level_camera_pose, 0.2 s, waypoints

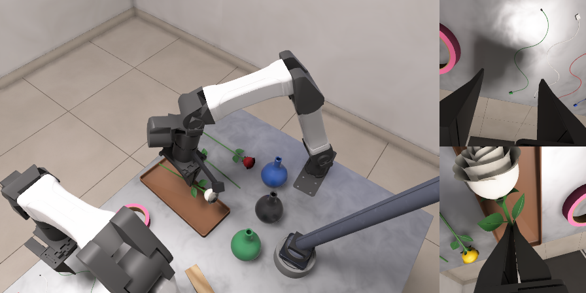R -59 774 493, -20 98 3, -66 -11 -74, 3. L -282 763 285, -1 100 -3, -55 -2 -83, 75. Camera 864, 2 78 62, 100 -3 0
R485694373480598503434489426003 L429691321499600497445498417075

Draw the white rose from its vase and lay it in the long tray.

R484699376476596512436493423000
